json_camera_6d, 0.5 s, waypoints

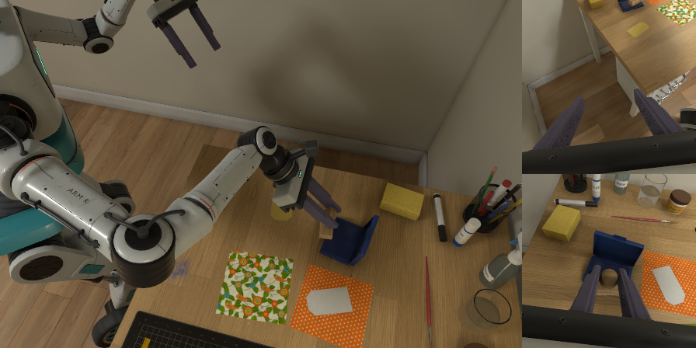R 162 96 868, 65 59 47, -28 77 -58, 31. L -156 -327 1047, 52 77 38, -60 64 -47, 87. Camera 846, -1 -60 -80
{"right": {"position": [0.162, 0.096, 0.868], "rotation": [0.703, -0.246, -0.668, -0.279, 0.767, -0.577], "gripper": 0.031}, "left": {"position": [-0.156, -0.327, 1.047], "rotation": [0.606, -0.019, -0.795, -0.601, 0.643, -0.474], "gripper": 0.087}}

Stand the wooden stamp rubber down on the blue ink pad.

{"right": {"position": [0.199, 0.121, 0.877], "rotation": [0.699, -0.250, -0.670, -0.277, 0.769, -0.576], "gripper": 0.028}, "left": {"position": [-0.156, -0.327, 1.047], "rotation": [0.606, -0.020, -0.795, -0.602, 0.643, -0.474], "gripper": 0.087}}
